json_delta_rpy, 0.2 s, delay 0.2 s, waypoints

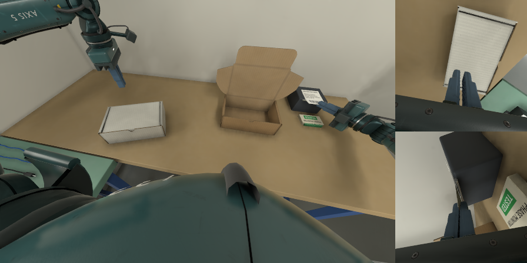R 669 -398 83, 76 63 -15, -18 -2 -98, 0. L 454 386 200, 2 1 -100, -92 -40 -2, 6. Base. Head 14 52. Camera 103 18 460, 60 15 -78, 24 -97 0

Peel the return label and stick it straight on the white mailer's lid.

{"right": {"position": {"x": -50.9, "y": -2.3, "z": 60.0}, "rotation": {"roll": -0.8, "pitch": 0.6, "yaw": 0.1}}, "left": {"position": {"x": -1.2, "y": 0.1, "z": 0.6}, "rotation": {"roll": 0.1, "pitch": -0.1, "yaw": -0.1}, "grip": 0.07}, "base": {"forward": 0.0, "left": 0.1, "turn_left": 0.0}}
